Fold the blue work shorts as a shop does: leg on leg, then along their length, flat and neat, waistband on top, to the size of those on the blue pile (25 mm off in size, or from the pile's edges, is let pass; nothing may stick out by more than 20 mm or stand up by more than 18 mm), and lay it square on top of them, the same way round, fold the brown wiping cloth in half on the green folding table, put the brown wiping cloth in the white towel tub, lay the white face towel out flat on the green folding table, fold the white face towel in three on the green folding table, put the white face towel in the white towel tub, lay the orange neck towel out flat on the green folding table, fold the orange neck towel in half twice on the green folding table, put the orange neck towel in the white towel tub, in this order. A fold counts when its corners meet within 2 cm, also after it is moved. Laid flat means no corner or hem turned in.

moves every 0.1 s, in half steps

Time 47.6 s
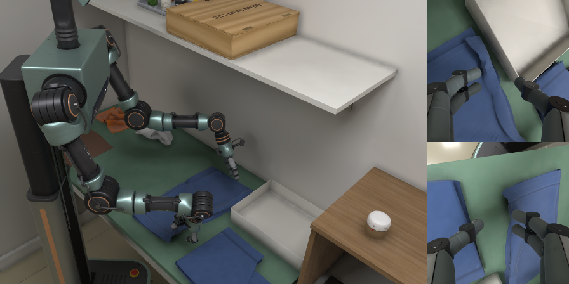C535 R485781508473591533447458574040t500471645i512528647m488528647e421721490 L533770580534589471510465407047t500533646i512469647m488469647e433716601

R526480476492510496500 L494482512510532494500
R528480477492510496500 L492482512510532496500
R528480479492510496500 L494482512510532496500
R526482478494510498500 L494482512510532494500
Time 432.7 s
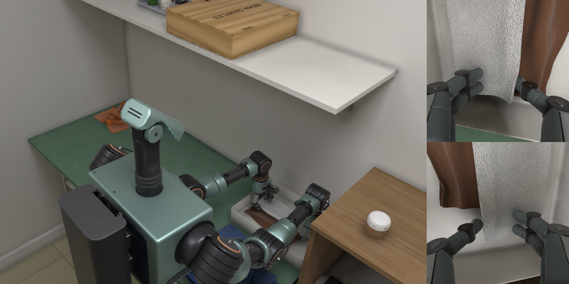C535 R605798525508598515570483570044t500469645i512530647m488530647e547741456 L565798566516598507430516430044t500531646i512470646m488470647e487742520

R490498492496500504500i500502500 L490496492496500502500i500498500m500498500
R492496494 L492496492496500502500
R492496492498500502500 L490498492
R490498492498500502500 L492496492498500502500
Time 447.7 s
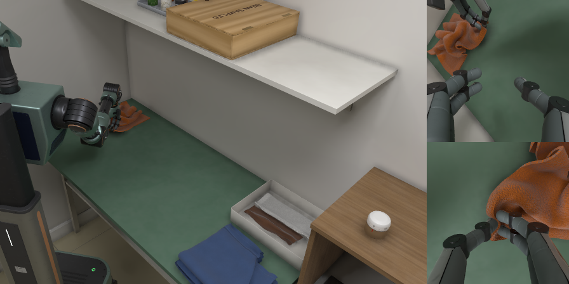C535 R382797699490599511544495590000t500492646i512506648m488506646e381752615 L328775682560576524484541410046t500532645i512469647m488469647e283771600

R507496466500490500500
R504496474500492502500
R504496482
R504498490500498500500
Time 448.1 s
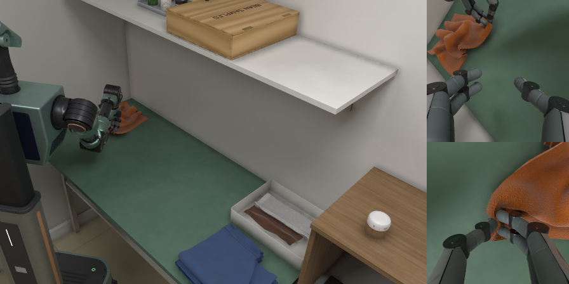C535 R383797694489599510540495592000t500492646i512506648m488506646e381756610 L328775682560576524484541410046t500532645i512469647m488469647e283771600

hold
R500498498
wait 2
B500501497
B502506487
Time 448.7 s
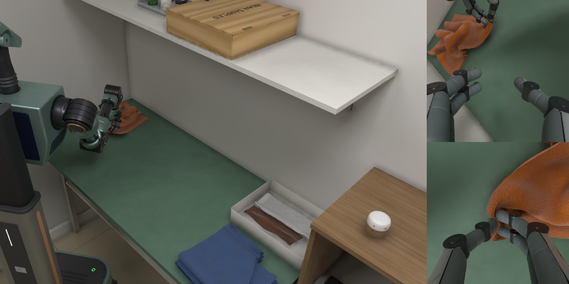C535 R384797693489599510540495591000t500492646i512506648m488506646e381756610 L329775682560576524483541410046t500532645i512469647m488469647e283771600

B505513473
B508521459
B510527446
B512531438
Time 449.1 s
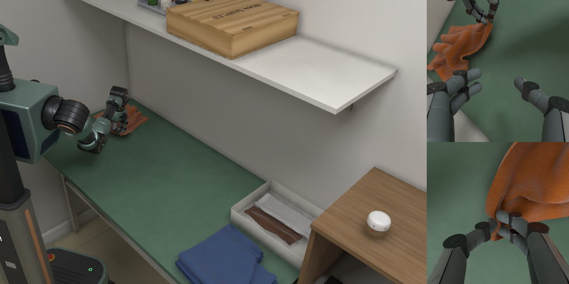C535 R393797690491599512552495585000t500492646i512506648m488506646e380756608 L338775687563576515471541413046t500532645i512469647m488469647e282771610

B513534431
B514534429
B514534429
B513531435
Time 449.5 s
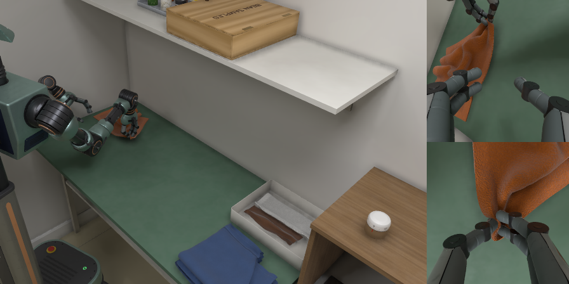C535 R408797683493599513569495572000t500492646i512505648m488506646e377756605 L352775691564576502454541421046t500532645i512469647m488469647e281771628

B511527443
B508522454
B505516467
B503509481
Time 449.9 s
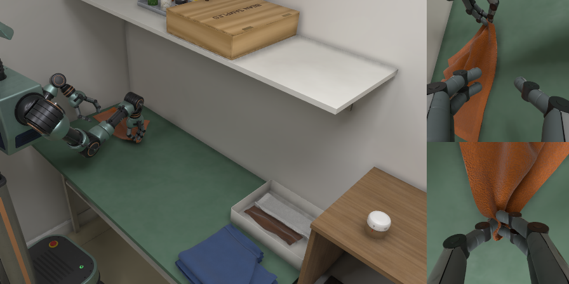C535 R415797677495599514578495563000t500492646i512505648m488506646e375756603 L361775692564576493444541428046t500532645i512469647m488469647e283771640

hold
hold
hold
hold
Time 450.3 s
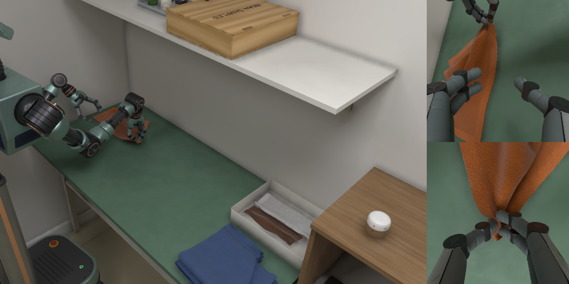C535 R416797676495599514578495563000t500492646i512505648m488506646e375756603 L362775692564576493444541428046t500532645i512469647m488469647e284771640

hold
L498498510500500504500
L498498522502500508500
L497500536504498514500
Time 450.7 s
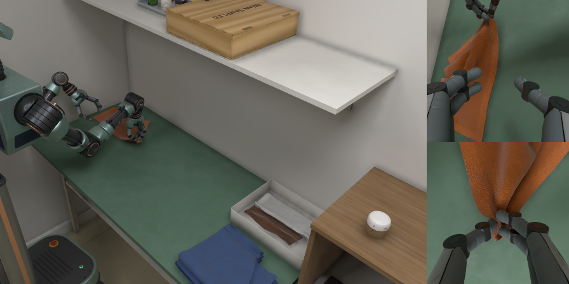C535 R415797676495599514578495563000t500492646i512505648m488506646e375756603 L362775694562578494443540428046t500532645i512469647m488469647e285770643

L495502548504498520500
L493504558506498524500
L493506562506496526500
L491510564506496526500
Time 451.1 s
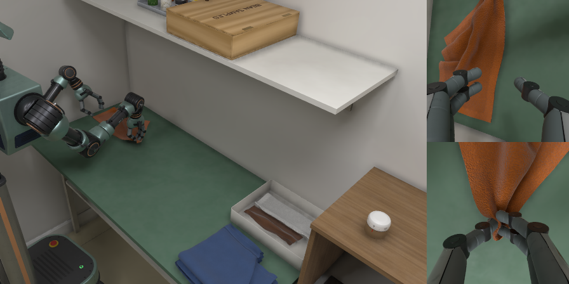C535 R416797676495599514578495563000t500492646i512505648m488506646e375756603 L360776708546589498437530428046t500532645i512469647m488469647e290766654

L489512560505498528500
L487516556507498528500
L487516554508496526500
L485518552506496526500
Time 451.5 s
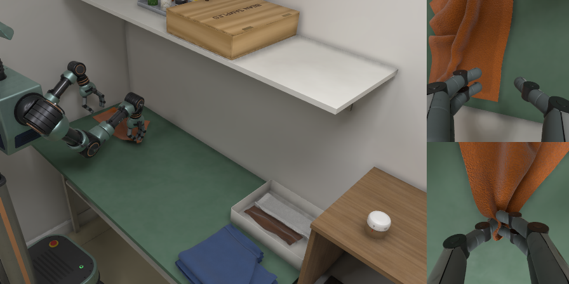C535 R416797676495599514578495563000t500492646i512505648m488506646e375756603 L357781722527596503434520428046t500532645i512469647m488469647e296760663

L483522550506498524500
L483530548508500524500
L483536546508502522500
L483538538506502520500
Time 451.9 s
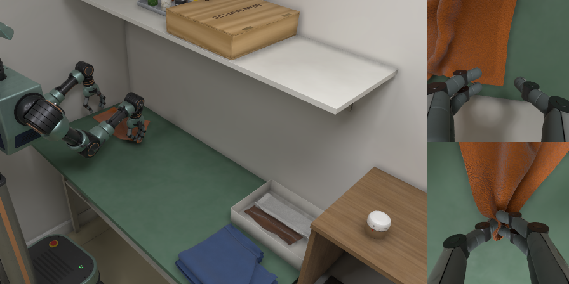C535 R416797676495599514578495563000t500492646i512505648m488506646e375756603 L353788732509599507430511429046t500532645i512469647m488469647e300754668

L483536532506502518500
L488528524504502512500
L492520516504500508500
L494508506502500504500
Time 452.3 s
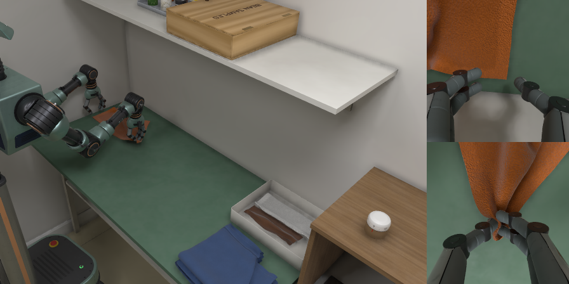C535 R415797676495599514578495563000t500492646i512505648m488506646e375756603 L351794737500600509429506430046t500532645i512469647m488469647e301752671

hold
L500498498
L500498498
L500498498
L498502498
L498508498
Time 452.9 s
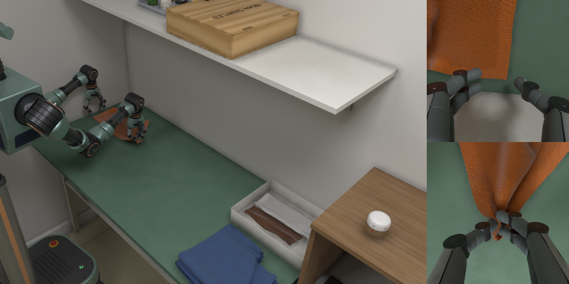C535 R415797676495599514578495563000t500492646i512505648m488506646e375756603 L351795737500600509429506430046t500532645i512469647m488469647e301752671

L500516498
L500520498
L498522498
L498522498498500498500
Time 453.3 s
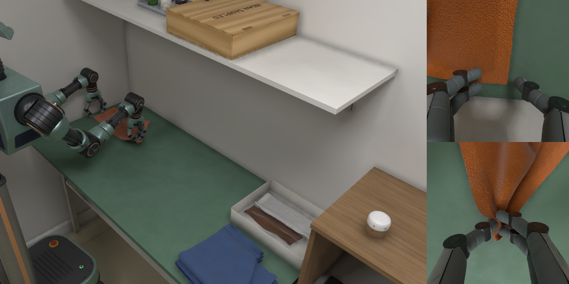C535 R416797676495599514578495563000t500492646i512505648m488506646e375756603 L351799738500600509429506430046t500532645i512469647m488469647e301752671

L498518498
L500510498
L500504498
L500502498
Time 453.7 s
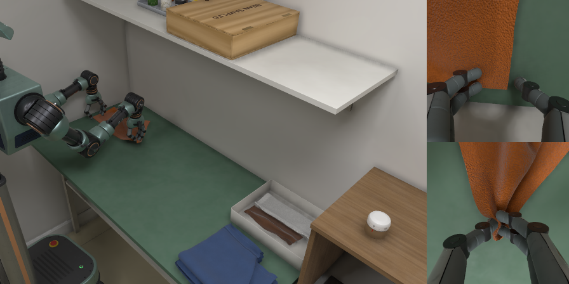C535 R415797676495599514578495563000t500492646i512505648m488506646e375756603 L351803738501600508429506430046t500532645i512469647m488469647e300752671

L498502498
L498504498
L498504498
L500504498
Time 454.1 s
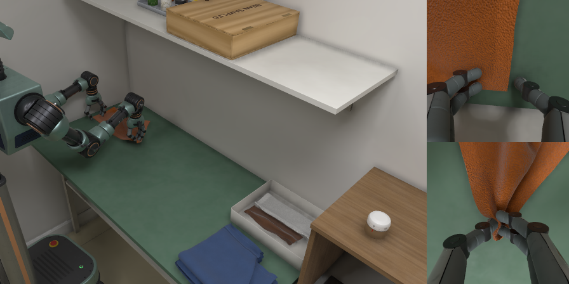C535 R415797676495599514578495563000t500492646i512505648m488506646e375756603 L351804738501600508429506430046t500532645i512469647m488469647e300753671

hold
L498502498t500499500
hold
hold
Lt500499501
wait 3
L502504500t500495500i500504500m500504500
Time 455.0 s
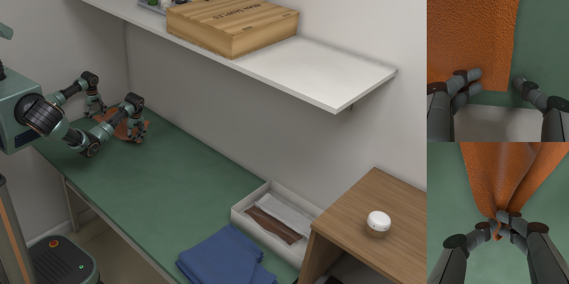C535 R415797676495599514578495563000t500492646i512505648m488506646e375756603 L351804738501600508429506430045t500532646i512469647m488470647e300752671

L504502502t500494500i500505500m500505500
L504502502i500505500m500505500
L504504502t500494499i500505500m500505500
L504504502t500494499i500505500m500505500
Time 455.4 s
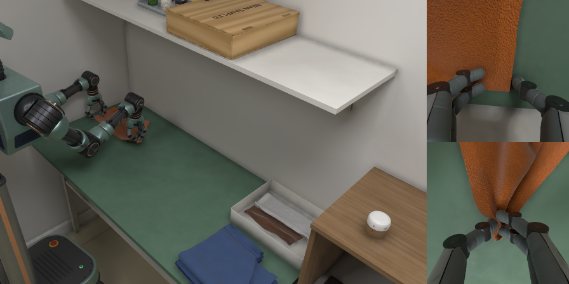C535 R415797676495599514578495563000t500492646i512505648m488506646e375756603 L351804738500600507429505430038t500529646i512474647m488475647e301751672

L504502504i500505500m500505500
L504502504t500495500i500505500m500505500
L504502502t500495500i500505500m500505500
L504502502t500495500i500505500m500505500
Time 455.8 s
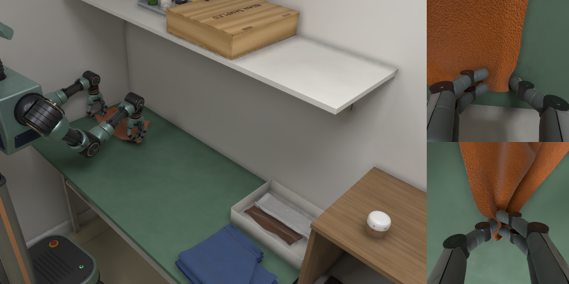C535 R416797676495599514578495563000t500492646i512505648m488506646e375756603 L352804739501600507429506430030t500525646i512479647m488479647e302750673

L504502502t500494500i500505500m500506500
L504502502t500494500i500505500m500506500
L504502502t500494500i500505500m500506500
L504502502t500494499i500505500m500506499
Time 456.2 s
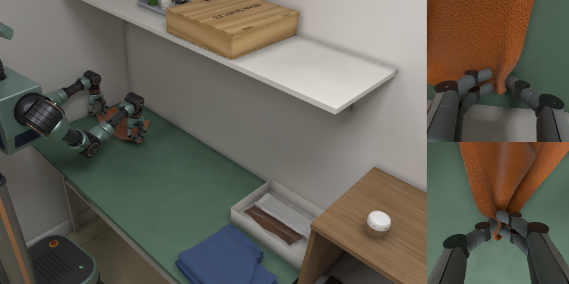C535 R416797676495599514578495563000t500492646i512505648m488506646e375756603 L354804740501600508429506430017t500519646i512485646m488486647e303749674

L504502502t500494499i500504500m500506499
L504502502t500494500i500504501m500506500
L502500500i500504500
L500500498498500502500t500495500i500503501m500505500
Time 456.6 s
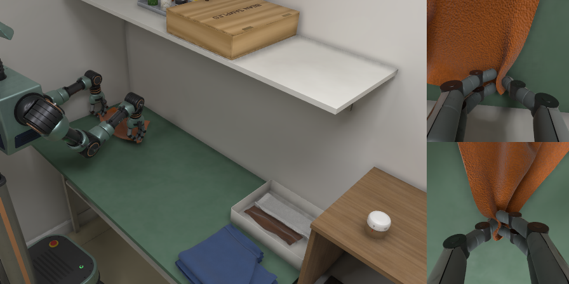C535 R416797676495599514578495563000t500492646i512505648m488506646e375756603 L355804741501600508429506430006t500513646i512490646m488491647e304748674

Lt500494499i500504500m500506499
Lt500493499i500505500m500507499
L498502498500500500500t500498499i500505500
Lt500497499i500501500m500505499
Lt500488495i500507497m500508496
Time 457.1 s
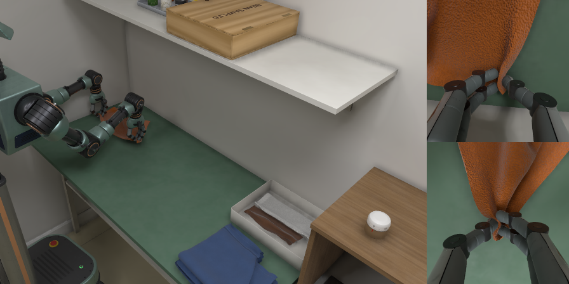C535 R415797676495599514578495563000t500492646i512505648m488506646e375756603 L355804742501600508429506430004t500514647i512492647m488494648e304747675

Lt500481491i500512494m500513493
Lt500476488i500516492m500517491
Lm500516492
hold
L498502496
R500496498 L498500496500500500500
R502494498500498498500 L500494496
R506490498502496496500 L502484494500498498500
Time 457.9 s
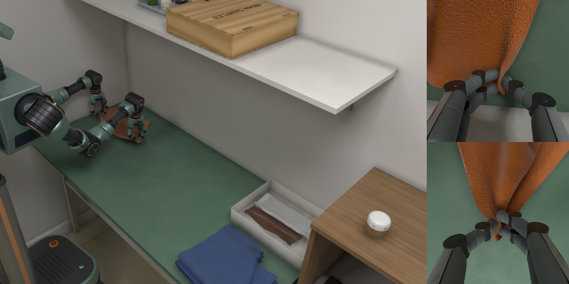C535 R416796676496599514577494563000t500492646i512505648m488506646e375756603 L355804741501600507429506430000t500511646i512493646m488495647e304747675

R512484496504496494500 L506472492502498494500
R516478494504496492500 L508464490502498492500
R518474496504494492500 L510458490502498492500
R522474498504492492500 L512456490502496492500
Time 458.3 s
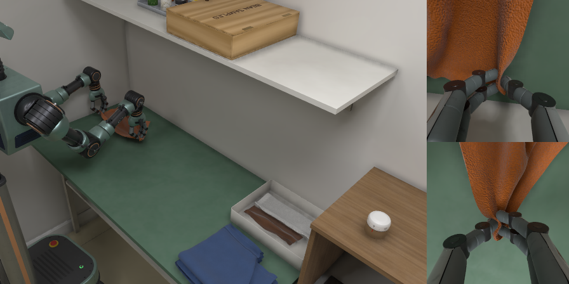C535 R419792676500599517575489566000t500492646i512505648m488506646e375756603 L357797740506599509431510429000t500511646i512493646m488495647e303749673

R524472498504492492500 L514458488504496490500
R526470498506492492500 L514460488504496490500
R528468501506492490500 L514460490504496490500
R528468501506492490500 L516458490506496490500
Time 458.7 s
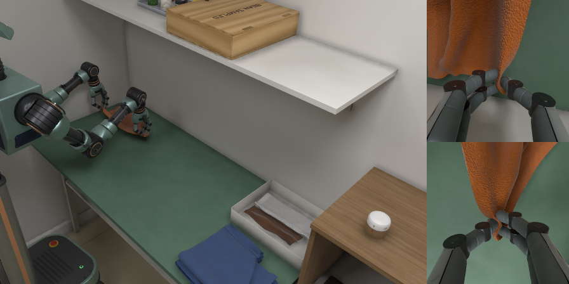C535 R425786676505598521569481570000t500492646i512505648m488506646e378755603 L360788738513598512434518427000t500511646i512493646m488495647e304750671

R528470503504492492500 L516462490506498490500
R530468505504494492500 L516462490504496490500
R534466505506494492500 L518462490504496490500
R532468505506492492500 L518464490504496492500
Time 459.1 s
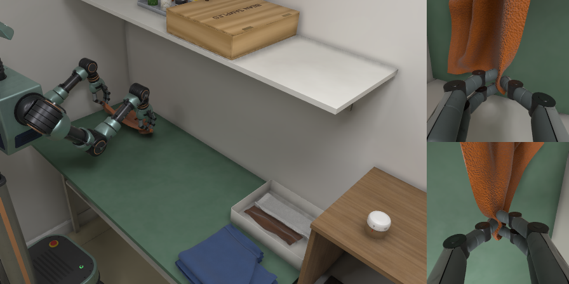C535 R432780678510596525564475572000t500493646i512506648m488506646e383753603 L364780736520597516438525426000t500511646i512493646m488495647e305751669

R530470505504492492500 L516468490504498492500
R526474502504494494500 L514474492504498492500
R518480502504496496500 L510482494502498494500
R510486502502498496500 L504488496
